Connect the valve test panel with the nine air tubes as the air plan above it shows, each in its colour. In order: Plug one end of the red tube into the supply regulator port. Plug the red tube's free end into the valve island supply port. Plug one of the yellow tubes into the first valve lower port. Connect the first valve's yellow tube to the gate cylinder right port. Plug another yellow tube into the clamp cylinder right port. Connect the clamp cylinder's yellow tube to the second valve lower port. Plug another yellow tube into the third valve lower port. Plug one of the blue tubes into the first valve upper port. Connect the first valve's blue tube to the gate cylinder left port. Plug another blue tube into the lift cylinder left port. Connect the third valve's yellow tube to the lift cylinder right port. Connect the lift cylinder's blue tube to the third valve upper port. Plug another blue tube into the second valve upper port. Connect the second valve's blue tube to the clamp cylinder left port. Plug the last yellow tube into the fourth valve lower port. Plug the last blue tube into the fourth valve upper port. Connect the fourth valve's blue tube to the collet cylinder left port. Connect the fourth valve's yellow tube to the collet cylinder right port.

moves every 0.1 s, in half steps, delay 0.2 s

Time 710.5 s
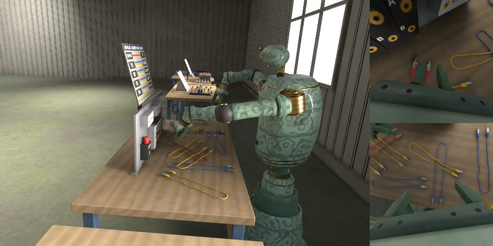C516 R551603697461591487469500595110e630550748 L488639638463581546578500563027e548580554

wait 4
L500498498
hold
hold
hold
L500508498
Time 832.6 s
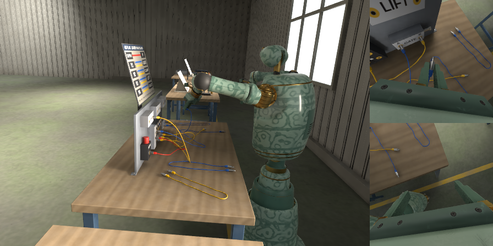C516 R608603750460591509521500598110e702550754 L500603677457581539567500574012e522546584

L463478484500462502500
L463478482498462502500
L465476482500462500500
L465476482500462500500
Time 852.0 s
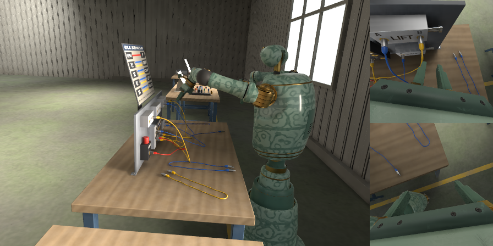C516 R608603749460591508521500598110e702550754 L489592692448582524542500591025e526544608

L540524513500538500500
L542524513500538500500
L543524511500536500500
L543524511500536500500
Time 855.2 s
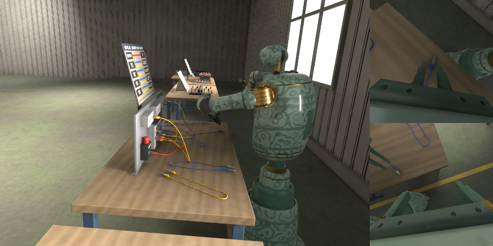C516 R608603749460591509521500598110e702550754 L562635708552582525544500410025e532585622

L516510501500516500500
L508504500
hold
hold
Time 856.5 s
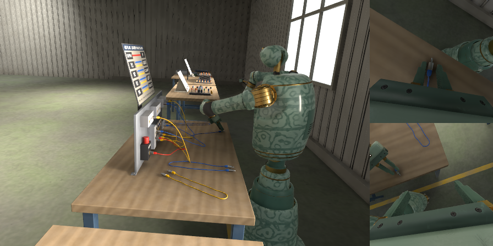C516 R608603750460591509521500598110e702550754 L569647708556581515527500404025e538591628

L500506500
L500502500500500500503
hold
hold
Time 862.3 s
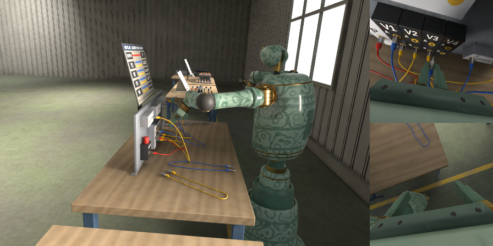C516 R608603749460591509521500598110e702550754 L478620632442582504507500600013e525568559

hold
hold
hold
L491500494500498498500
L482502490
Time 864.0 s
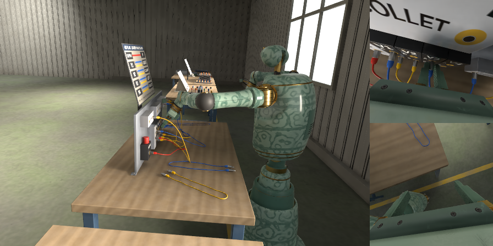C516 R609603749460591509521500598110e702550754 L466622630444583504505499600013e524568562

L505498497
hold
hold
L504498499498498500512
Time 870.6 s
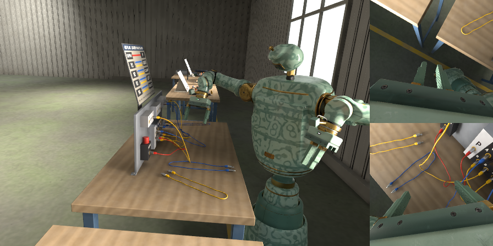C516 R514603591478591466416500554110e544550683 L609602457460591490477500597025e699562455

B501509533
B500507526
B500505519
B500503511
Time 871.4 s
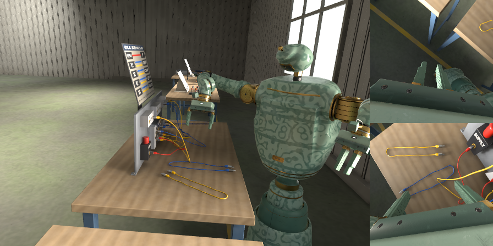C516 R517603568483591463409500542110e532550660 L631602450462591484463500593025e723562461

R518514494498478502500
R524520493498470502483e493578503
R528524492496466501500e496610501
R529524490496462501484e499592494
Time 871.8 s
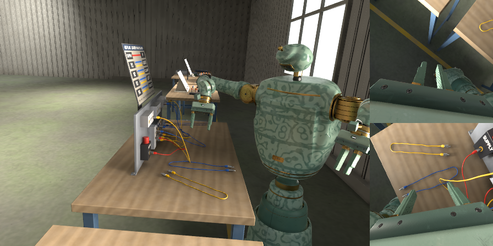C516 R520605567487591460405499530063e532555661 L631602450462591485463500593025e723562461

R529526490496462501500
R531524490496462501483
R532526493496464499500
R530524492496464499500
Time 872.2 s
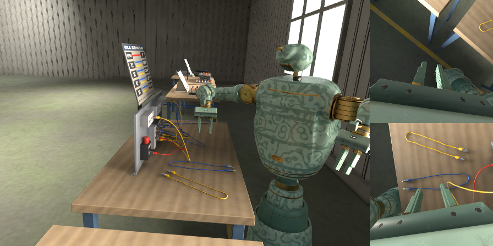C516 R525610565497589455400500505044e532575660 L631601450462591484463500593025e723562461

R530526492496462499500
R531524490496462499500e501540486
R530524492496464499500e502540482
R530524492496464499500e502536482
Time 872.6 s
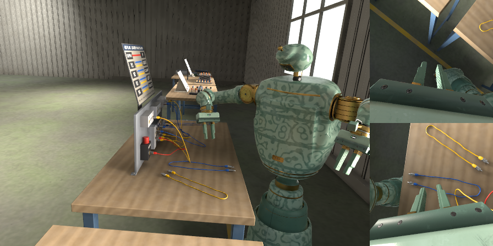C516 R533617562513588454404500473027e533583659 L631602450462591484463500593025e723562461

R530524494497464497500e500534480
R530526494497462497500
R530526494497462497500
R530524494498464498500
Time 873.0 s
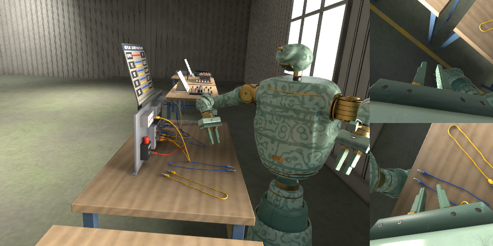C516 R540623561527586457416500446027e533591655 L631602450462591484463500593025e723562461

R530524494498464498500
R530526494497464497500
R529526496497464497500
R529524498499462496500
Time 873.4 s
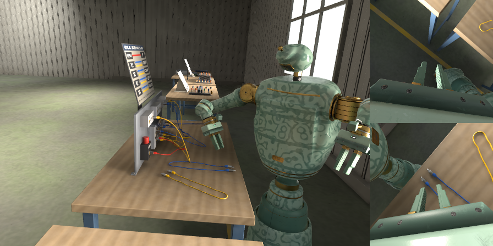C516 R547629559541584465435500424027e532598649 L631601450462591484463500593025e723562461

R529524496499462496500e500530463
R529526496498464498500e502532462
R527524498498466498500
R523522497499468496500
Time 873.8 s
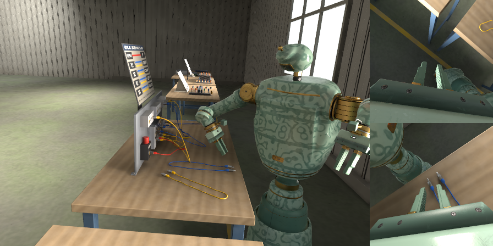C516 R554634558552582477459500409027e532605642 L631601450462591484463500593025e723562461

R519516498500476498500
R513510499500484498500
hold
hold
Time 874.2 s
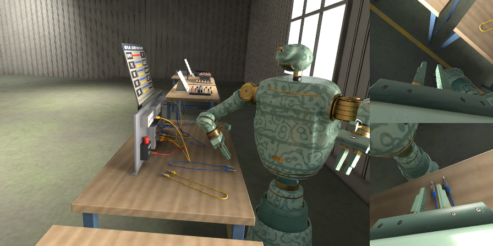C516 R558639557557581488480500402027e532609635 L631602450462591484463500593025e723562461

hold
R502510500
R504522501
R506532499498502498500
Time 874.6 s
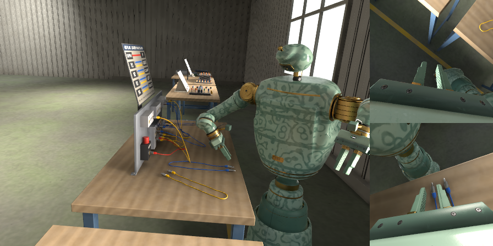C516 R559639557558581489482500402027e532609634 L631601450462591484463500593025e723562461

R505538497
R504538499
R502532500e520520500
R500522500e516516500
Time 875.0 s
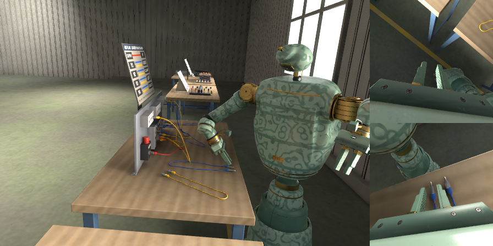C516 R560647557559580488481500402027e535613635 L631602450462591484463500593025e723562461

R500516500
R500508500
hold
hold
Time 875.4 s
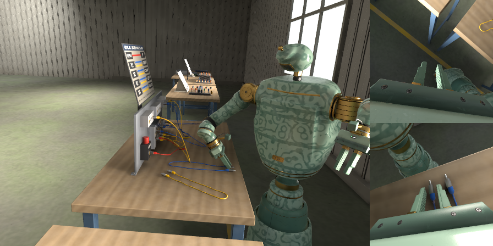C516 R560651557559580488481500402027e538616635 L631601450462591484463500593025e723562461

hold
R500506500500500500473
hold
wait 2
R500502498
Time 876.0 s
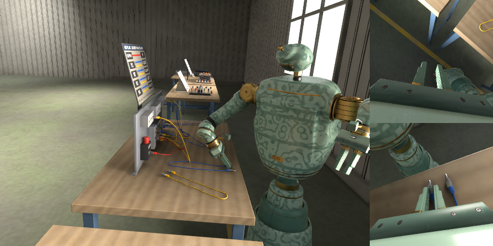C516 R560651557560579489481500402012e538616635 L631601450462591484463500593025e723562461

R500494498
R500478500500504502500
R500460502500508500500
R493452505500514500500
R489452506498524500500
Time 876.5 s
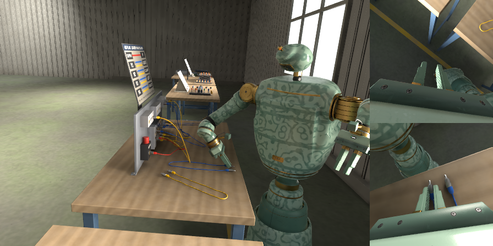C516 R560649557559580488480500402012e537615635 L631602449462591485463500593025e723562461

R486454507498530498500e498476536
R484458507500534498500e502476537
R484460509500536500500e503472542
R481462510500536500500e506470546
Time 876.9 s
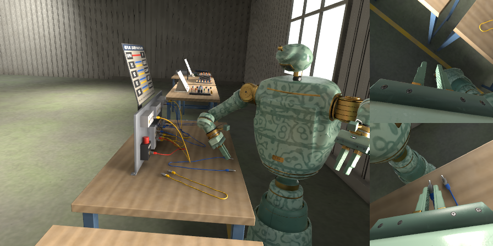C516 R557639558556580478464500407012e535609641 L631602450462591485463500593025e723562461

R479470514500536500500e510468547
R473478519500536500500e517468553
R470484524498536500500e525472555
R468490526498536500500e534478552
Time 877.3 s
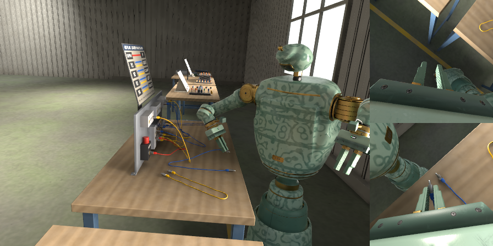C516 R553631560547580463439500421012e536602651 L631601450462591485463500593025e723562461

R467492528500536500500e539490545
R465492529500538500500
R465492529500536500500
R465492529500536500500
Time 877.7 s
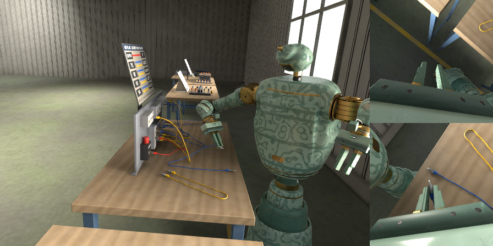C516 R545628566535580451419500442012e544598662 L631601450462591485463500593025e723562461

R465492529500536500500
R463492529500536500500
R463492529500538500500
R463492531500538500500
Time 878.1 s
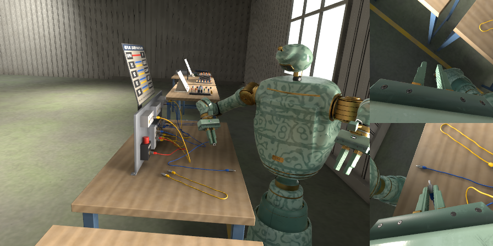C516 R537626573520580443406500467012e554600669 L631601450462591485463500593025e723562461

R465492531500538500500
R465492531500538500500
R463492531500536500500
R462492533500536500500e528512502
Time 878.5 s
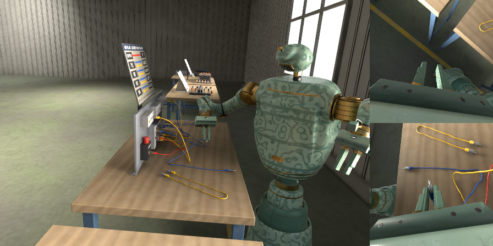C516 R529624581503580439400500496012e563603672 L631601450462591485463500593025e723562461

R462492533500538500500
R464492533500538500500
R464492535500538500500
R464492535500536500500
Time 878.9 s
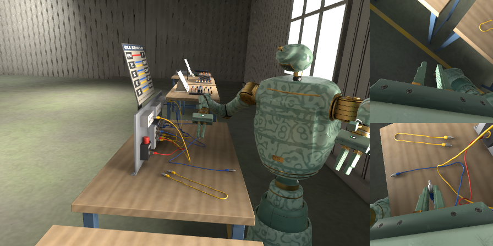C516 R521623588486580441403500524012e570605673 L631601450462591484463500593025e723562461

R464492535500536500500
R464492535500538502500
R464490535500538502500
R464490535500538500500e500500500
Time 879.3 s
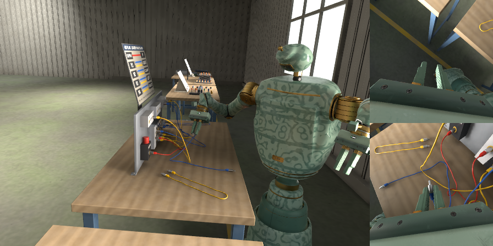C516 R513621596470580448414501551012e573605674 L631602450462591485463500593025e723562461

R463492537500538500500e496500499
R465492537500536500500e496496501
R466492535500536500500e491492502
R463494531500538500500e484490500
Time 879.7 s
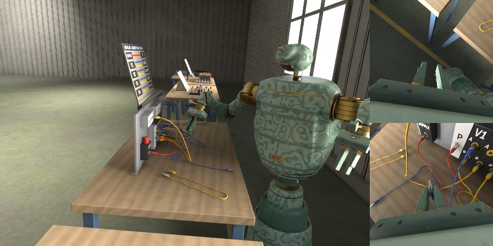C516 R505619604456580459432500574012e574605674 L631602450462591485463500593025e723562461

R460498524500538500500
R457502517500538500500
R454504513500538500500
R453504508500536500500
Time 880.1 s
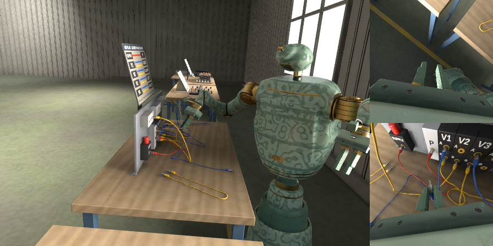C516 R496618611446580473456500590012e570602675 L631601450462591484463500593025e723562461

R455506509500536500500
R455506509498536500500
R455508509500534500500
R458510507500526500500
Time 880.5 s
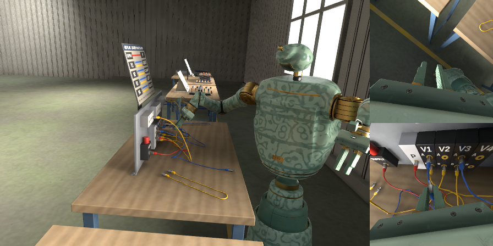C516 R487620613441580488480500598012e560598673 L631602450462591484463500593025e723562461

R464510504500518500500
R475508503
R487506501500502500500
hold
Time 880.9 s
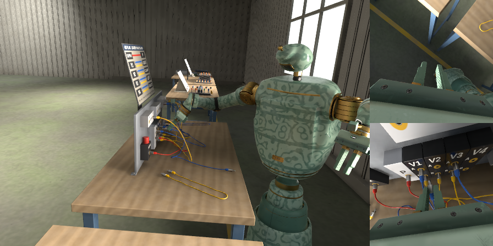C516 R477622615440580503504500600012e551592671 L631602450462591484463500593025e723562461

hold
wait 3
R500498498
hold
hold
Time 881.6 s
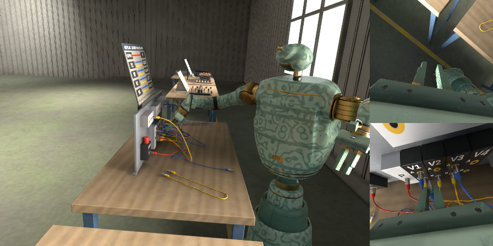C516 R475623615440580503505500600012e550591670 L631602450462591484463500593025e723562461

hold
R496502509498502500500
R490502518498504498500
R484504525500506498500
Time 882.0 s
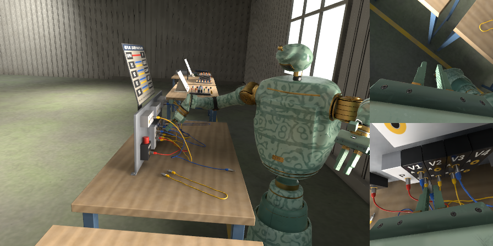C516 R475623615440580503505500600012e549591670 L631602450462591484463500593025e723562461

R482504527500506498500
R479502520498504498500
R479500514
R480500508
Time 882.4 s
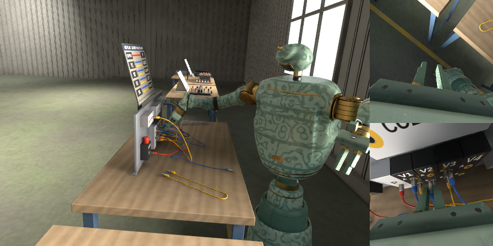C516 R472624620442581505509500600012e550592671 L631602450462591484463500593025e723562461

R481498504
R481498502
R479500504502502502500
R479500504
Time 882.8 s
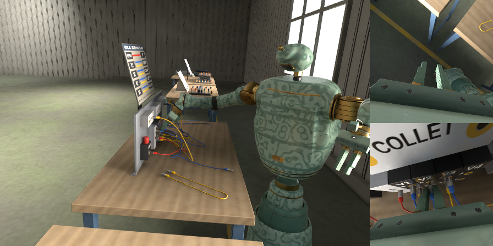C516 R468624621443582504509501600012e548591670 L631602449462591485463500593025e723562461

R474500505
R478500506
hold
R493500505
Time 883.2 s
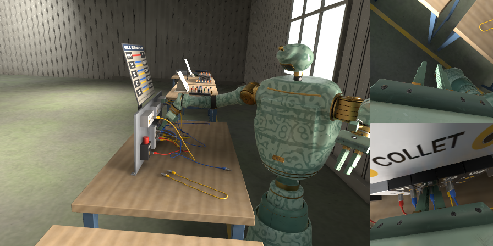C516 R465624622443582505509500600012e546589669 L631602450462591485463500593025e723562461

R499500504
hold
hold
hold
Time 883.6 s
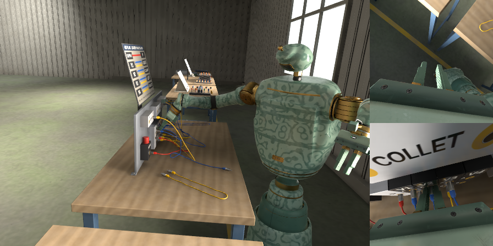C516 R465624622442582505509500600012e547590669 L631602450462591484463500593025e723562461

hold
R500498502500500500510
hold
hold
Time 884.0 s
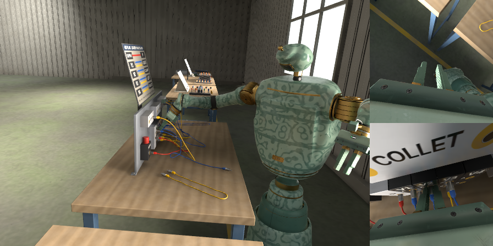C516 R465624622442582505509500600016e547590669 L631602450462591485463500593025e723562461

R504500501
R508500500
hold
hold
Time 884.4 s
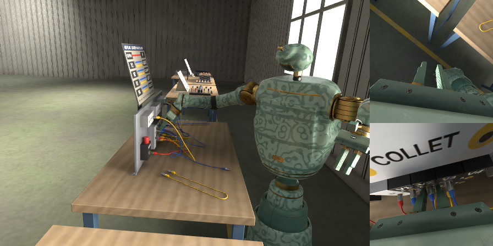C516 R466624622442582505509500600022e547590669 L631602450462591485463500593025e723562461

R500500500500500498478
hold
hold
hold
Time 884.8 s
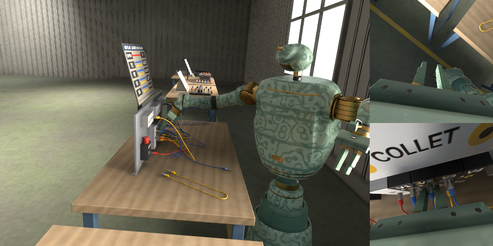C516 R466624622443582505509500600013e547590669 L631602450462591484463500593025e723562461

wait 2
R495498503
R489498504
R483498504
R476500505501500504500
R474500507
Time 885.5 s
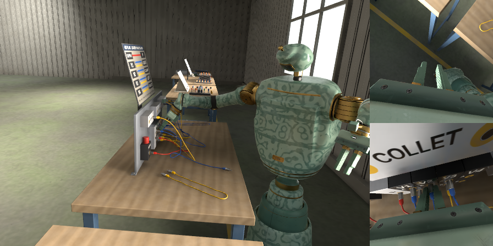C516 R466624622444583504509501600012e547589669 L631602449462591485463500593025e723562461

R480502506501500504500
hold
R480502506501502506500
R480502506501504504500
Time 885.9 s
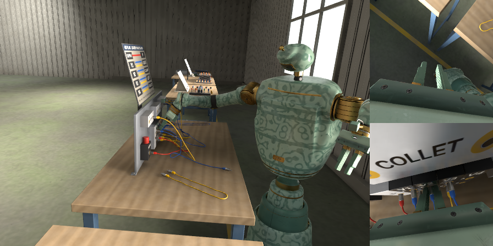C516 R465624622444582504508500600012e546589669 L632602449462591485463500593025e723562461

R479502504502504502500
R478502506502502500500
R480502506500500500500
R482502506501500504500
